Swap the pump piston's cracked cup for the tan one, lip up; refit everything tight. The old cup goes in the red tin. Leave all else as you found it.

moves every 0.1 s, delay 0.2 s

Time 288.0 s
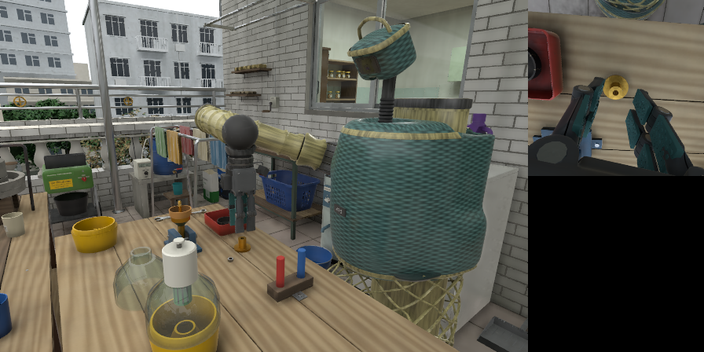C514 R484579436500600500537500407033e447520550

R501516499
R500512500
R500506500
hold
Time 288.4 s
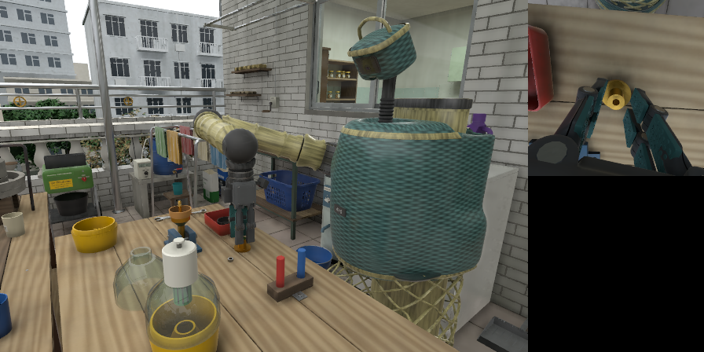C514 R484587436500600500537500407034e446525550

hold
R501500500500500500466
hold
R500500500
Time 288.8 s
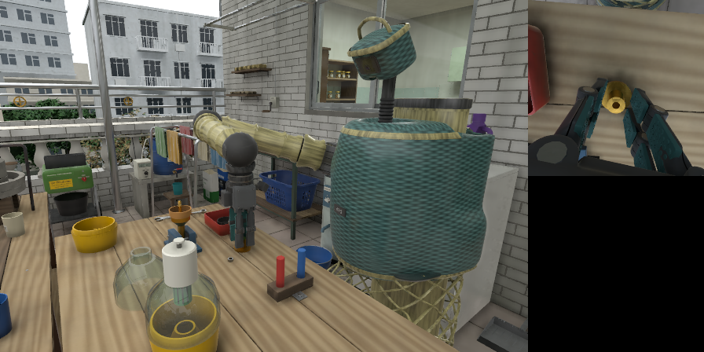C514 R484589436500600500537500407034e445526550

hold
hold
hold
R500487500
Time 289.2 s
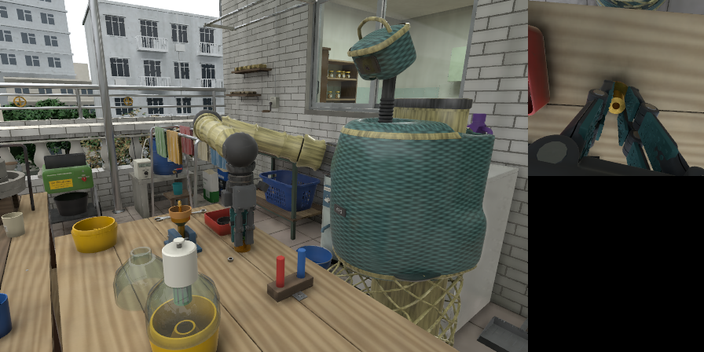C514 R484589436500600500537500407017e445526550

R500472500
R500458500
R500451499e507478501
R497449499e507479501
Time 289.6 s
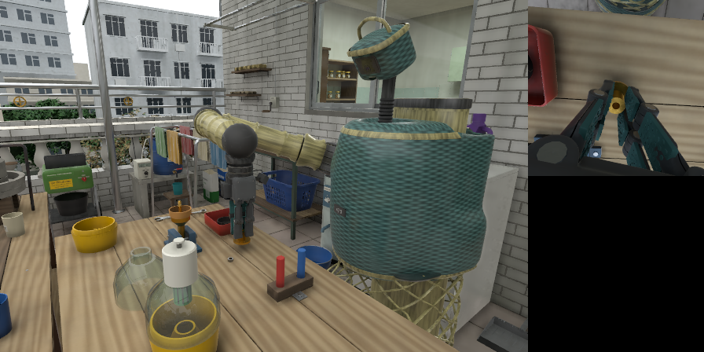C514 R484581436500600500537500407017e446523550

R492451499
R480457499
R468466498
R458479497
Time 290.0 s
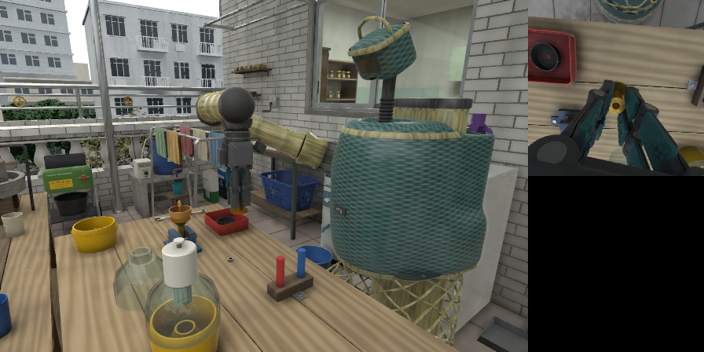C514 R481560436500600500537500407017e449513551

R452491496
R450499497
R449501497e496511499
R449501497
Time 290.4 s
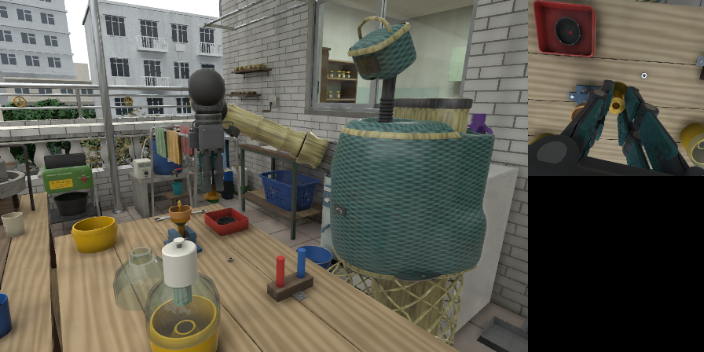C514 R466552435501600500537500407017e450512553

R451502497
R459502497
R470501497
R484500498
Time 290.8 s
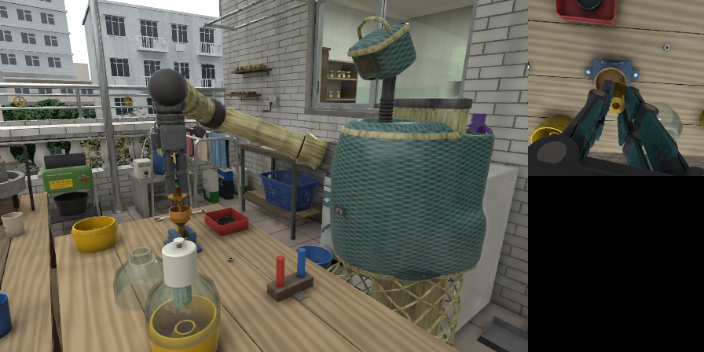C514 R442552434501600500537499407017e449516552

hold
hold
R501500500
hold
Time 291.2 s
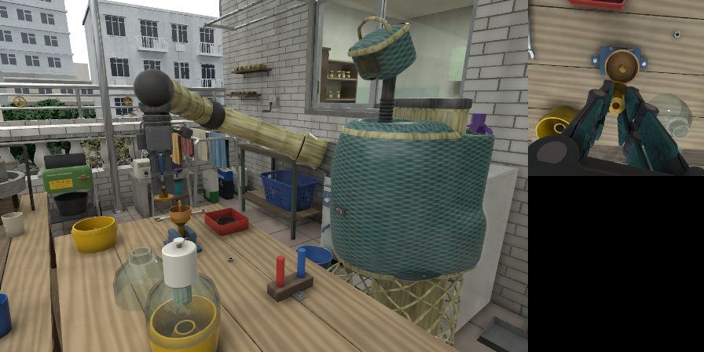C514 R436553434500600500537500407017e448516551

hold
hold
hold
R501500499
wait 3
